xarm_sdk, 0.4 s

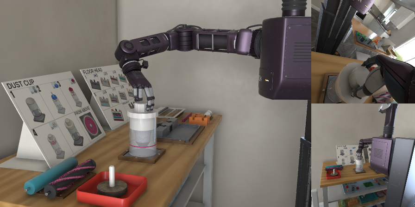R 476 -137 176, 0 1 -100, -55 84 1, 62, tips 13 2 105, 20 76 106, 5 77 105, -9 34 55, -18 33 50. Base. Camera 451 968 381, -1 -98 -18, -100 1 0
arm.set_servo_cartesian([476.2, -136.6, 175.8, 179.6, 0.4, -147.0])
arm.set_gripper_position(650)
arm.move_thumb(12.6, 2.1, 104.7)
arm.move_index(20.2, 76.1, 105.7)
arm.move_middle(5.4, 76.5, 105.0)
arm.move_ring(-8.6, 34.2, 55.0)
arm.move_little(-18.4, 33.2, 49.9)
base.move(0.0, 0.0, 0.0)

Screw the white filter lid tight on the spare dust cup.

arm.set_servo_cartesian([476.8, -137.7, 176.0, 179.9, -0.1, -146.9])
arm.set_gripper_position(590)
arm.move_thumb(12.6, 6.1, 104.7)
arm.move_index(20.2, 73.1, 105.7)
arm.move_middle(5.4, 71.5, 105.0)
arm.move_ring(-8.7, 33.7, 55.4)
arm.move_little(-18.2, 33.4, 49.3)
base.move(-0.1, 0.0, 0.0)
